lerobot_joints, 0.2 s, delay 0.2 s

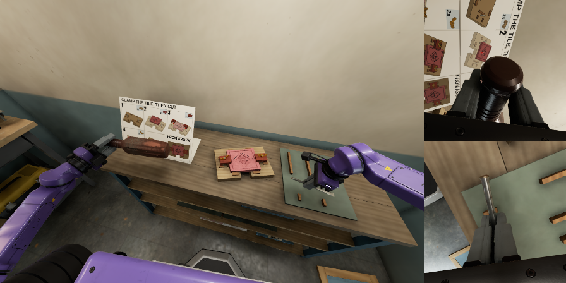R joints 139 78 34 121 70 84 -60, 440 -330 120, 11 9 -99, 95 -29 8, 7. L joints 131 131 47 114 141 31 -4, 477 479 214, 94 -34 0, 1 0 100, 38. Torso joints 793. Base. Camera 130 12 649, 67 9 -73, 14 -99 0
{"right_j1.pos": 139.0, "right_j2.pos": 78.2, "right_j3.pos": 33.7, "right_j4.pos": 120.7, "right_j5.pos": 69.9, "right_j6.pos": 83.8, "right_j7.pos": -59.9, "right_grip.pos": 8, "left_j1.pos": 130.8, "left_j2.pos": 130.9, "left_j3.pos": 46.7, "left_j4.pos": 114.0, "left_j5.pos": 141.3, "left_j6.pos": 31.4, "left_j7.pos": -3.9, "left_grip.pos": 40, "t1.pos": 793.5, "forward.pos": 0.0, "left.pos": 0.0, "turn_left.pos": 0.0}

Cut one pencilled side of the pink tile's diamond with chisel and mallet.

{"right_j1.pos": 135.2, "right_j2.pos": 71.8, "right_j3.pos": 42.0, "right_j4.pos": 127.9, "right_j5.pos": 70.6, "right_j6.pos": 70.3, "right_j7.pos": -23.6, "right_grip.pos": 0, "left_j1.pos": 125.0, "left_j2.pos": 117.3, "left_j3.pos": 62.9, "left_j4.pos": 109.8, "left_j5.pos": 140.4, "left_j6.pos": 31.0, "left_j7.pos": 14.3, "left_grip.pos": 0, "t1.pos": 793.6, "forward.pos": 0.0, "left.pos": 0.0, "turn_left.pos": 0.0}
